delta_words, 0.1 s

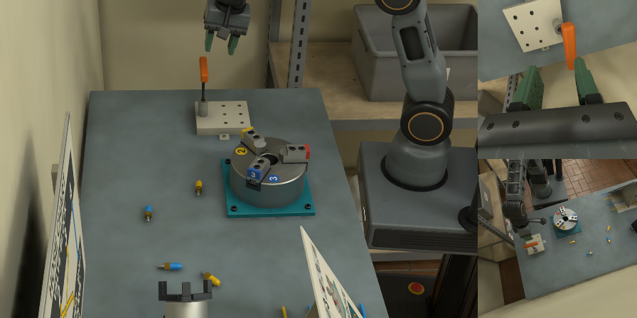R 0 935 1577, -18 98 5, -98 -17 -9, 43. Base. Camera 1162, 3 63 78, 100 -5 0

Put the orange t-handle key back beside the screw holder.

R right 17 up 16 near 5 tipaway 1 tipleft 5 open 27 B500500500
